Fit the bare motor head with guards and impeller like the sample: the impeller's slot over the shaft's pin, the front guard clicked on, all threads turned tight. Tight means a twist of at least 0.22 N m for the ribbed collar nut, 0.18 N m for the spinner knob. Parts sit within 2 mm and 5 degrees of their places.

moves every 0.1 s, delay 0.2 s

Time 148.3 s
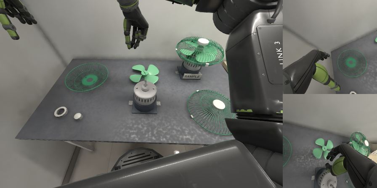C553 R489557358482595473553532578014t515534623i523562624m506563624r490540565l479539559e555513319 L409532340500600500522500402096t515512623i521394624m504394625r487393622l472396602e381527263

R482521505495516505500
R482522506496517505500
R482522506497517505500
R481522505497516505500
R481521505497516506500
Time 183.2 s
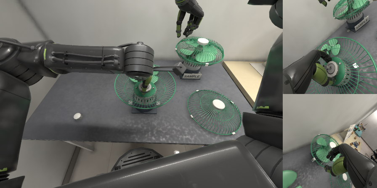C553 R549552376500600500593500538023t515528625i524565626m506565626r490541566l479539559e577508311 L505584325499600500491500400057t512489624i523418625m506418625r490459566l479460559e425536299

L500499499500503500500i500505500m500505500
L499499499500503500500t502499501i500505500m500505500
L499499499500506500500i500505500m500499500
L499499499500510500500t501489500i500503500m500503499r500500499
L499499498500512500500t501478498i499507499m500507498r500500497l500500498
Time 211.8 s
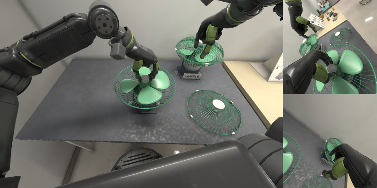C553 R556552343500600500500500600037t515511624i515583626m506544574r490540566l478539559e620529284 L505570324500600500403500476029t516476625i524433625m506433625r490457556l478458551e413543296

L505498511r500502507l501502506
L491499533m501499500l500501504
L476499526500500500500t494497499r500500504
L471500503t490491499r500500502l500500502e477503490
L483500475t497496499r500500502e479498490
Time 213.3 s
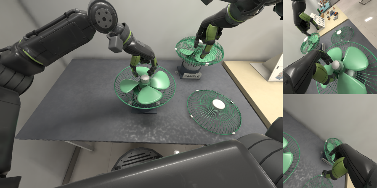C553 R556552343500600500500500600037t515511624i515583626m506544574r490540566l478539559e620529284 L500570328500600500403500476040t514480624i524423626m506427625r490460566l478460559e410544294

L526500494i500505500
L515499524i500501500
L496500539
L477500527i500499500
L470500504t490490499
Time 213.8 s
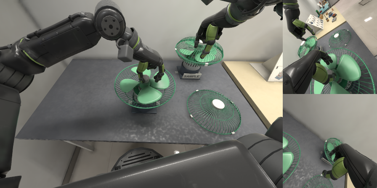C553 R556552343500600501500499600037t515511624i515583626m506544574r490540566l478539559e620529285 L509570323500600499403499477040t520482625i524428625m507427625r490460566l478460559e416542298

L484499474t498497500
L504498459e489493494
L521499470i500509499e508490503
L526500494e522496510
L514499523i500501500
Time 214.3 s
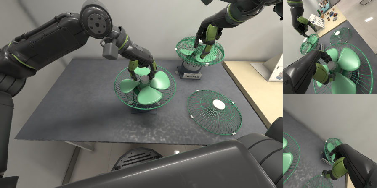C553 R556552343500600500500500600037t515511624i515583626m506544574r490540566l478539559e620529283 L502570321501600500403501476043t514479624i524423626m506420626r490460566l478460559e409542293

L496500539
L477500526i500499500
L471500503t491490499
L484499475t498497499
L503498459t500499500e489494494
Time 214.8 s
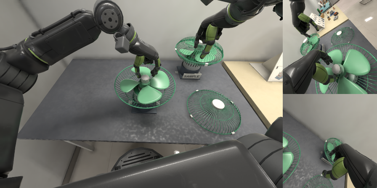C553 R556552343500600500500500600037t515511624i515583626m506544574r490540566l478539559e620529284 L504570330500600499403500477040t516482625i524427625m507427625r490460566l478460559e414543297

L521499469t501501500i501509500
L527500494
L515499524i500501500
L495500539
L477500526
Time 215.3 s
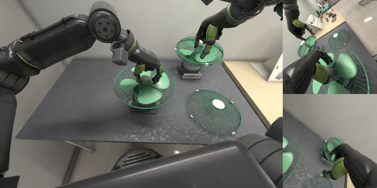C553 R556552343500600501500499600037t515511624i515583626m506544574r490540566l478539559e620529284 L508570320500600500403500477038t515480624i524427626m506426625r490460566l478460559e414542297

L470500503t491490499
L483499475t498496500e479498490
L504498459t500499500
L521499469i501509499
L526500494
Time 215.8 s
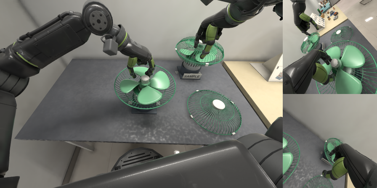C553 R556552343500600500500500600037t515511624i515583626m506544574r490540566l478539559e620529283 L501570323501600500403501476043t514479624i523419626m506423626r490460566l478460559e409543293

L514499524i500501500
L498500539
L492500530i500499500
L497500513t491489499
hold
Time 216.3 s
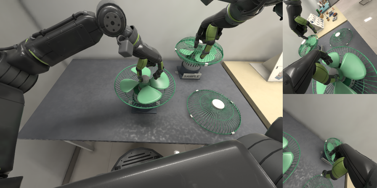C553 R556552343500600501500499600037t515511624i515583626m506544574r490540566l478539559e620529285 L507570330500600499403499476045t519487625i524427625m507427625r490460566l478460559e417543298

Lt500499500
hold
hold
L483499496
L471500489501500500500e472502488
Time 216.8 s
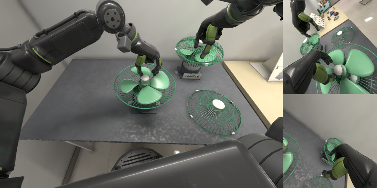C553 R556552343500600500500500600037t515511624i515583626m506544574r490540566l478539559e620529284 L507570331500600500403500477038t515479624i524427625m507427625r490460566l478460559e417543298

L483500472e477497489
L504499460
L521500471i500510500
L527500494m501508499
L515499524i500501500
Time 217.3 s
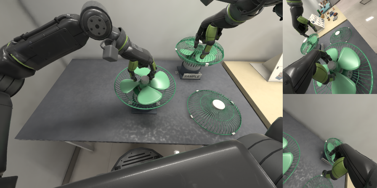C553 R556552343500600500500500600037t515511624i515583626m506544574r490540566l478539559e620529284 L503570319500600501403500476041t515480624i524425625m506422626r490460566l478460559e410542294

L495500539m500501500
L477500527m500499500
L471500502t491490499
L484499474t498497500e477499489
L503498459t500499500e489494494
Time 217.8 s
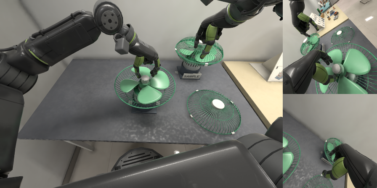C553 R556552343500600500500500600037t515511624i515583626m506544574r490540566l478539559e620529284 L504571330500600500403500477040t516482625i524427625m507427625r490460566l478460559e414544297

L521499470t501501500i501509499e509494504
L527500494m501508499e524495511
L515499523i500501500e520499509
L495500539m500501500
L477500527
